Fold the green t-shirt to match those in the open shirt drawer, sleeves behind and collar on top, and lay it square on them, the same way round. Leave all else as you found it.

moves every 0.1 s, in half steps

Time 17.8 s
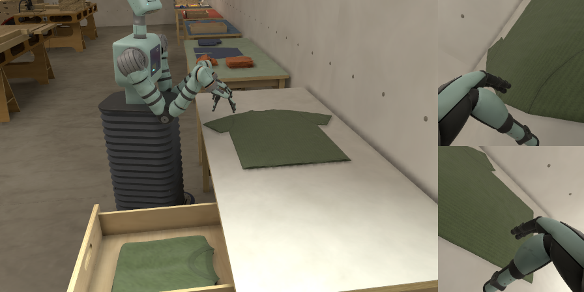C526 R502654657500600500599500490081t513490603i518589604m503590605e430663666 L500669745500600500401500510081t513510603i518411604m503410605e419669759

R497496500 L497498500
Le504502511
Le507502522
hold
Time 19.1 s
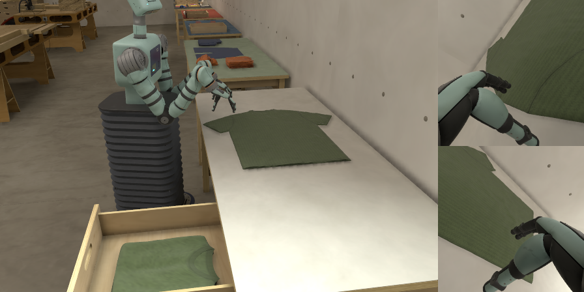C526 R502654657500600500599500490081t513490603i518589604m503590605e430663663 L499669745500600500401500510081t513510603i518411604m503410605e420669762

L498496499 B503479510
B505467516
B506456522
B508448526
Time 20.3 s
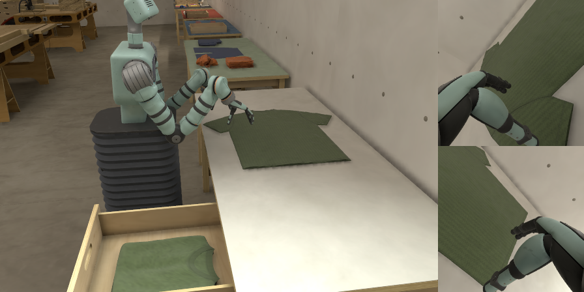C526 R521654618500600500599500512081t513490603i518589604m503590605e448663611 L499669703500600500401500488081t513510603i518411604m503410605e418669705

B502484508
hold
hold
hold
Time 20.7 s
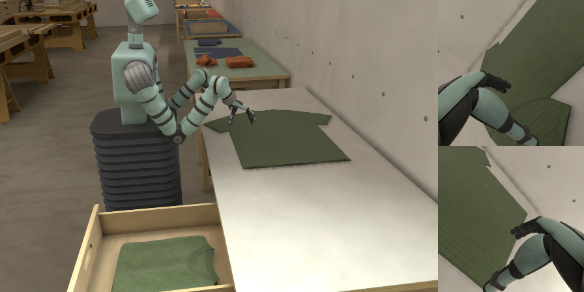C526 R521654618500600500599500513081t513490603i518589604m503590605e449663608 L499669703500600500401500487081t513510603i518411604m503410605e418669701

hold
hold
R500498494
hold
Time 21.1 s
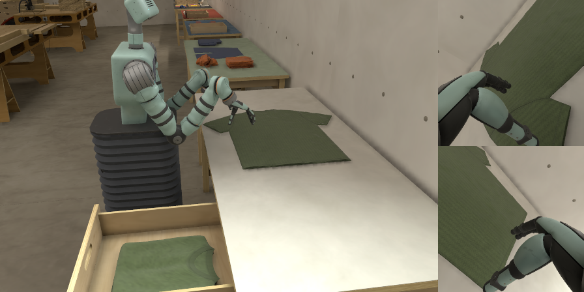C526 R521654617500600500599500512081t513490603i518589604m503590605e449663607 L499669702500600500401500488081t513510603i518411604m503410605e418669701

hold
hold
hold
Re504502485
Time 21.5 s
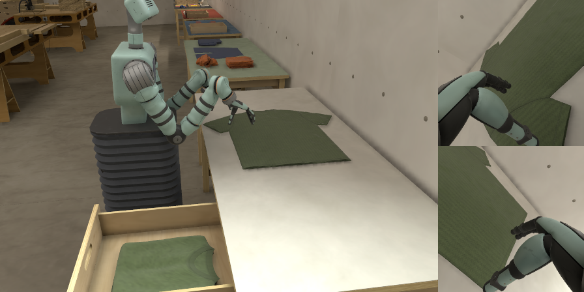C526 R521654617500600500599500512081t513490603i518589604m503590605e450663607 L499669702500600500401500488081t513510603i518411604m503410605e418669701

Re514504446
Re523502414
Re527494400
R498496499e531482392
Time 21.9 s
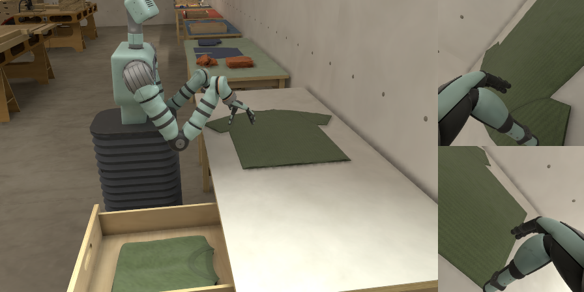C526 R521654617500600499599500512081t513490603i518589604m503590605e454663591 L499669702500600500401500488081t513510603i518411604m503410605e418669701

Re535470391
Re536458389
Re539444392
Re539430399
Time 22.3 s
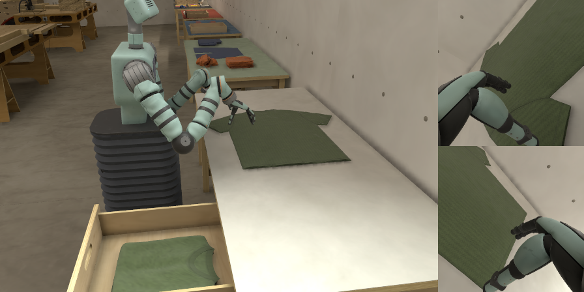C526 R521654617500600499599500512081t513490603i518589604m503590605e462654568 L499669702500600500401500488081t513510603i518411604m503410605e418669701

Re538418409
Re537408419
R497496503e535404430
R497496503e534400445
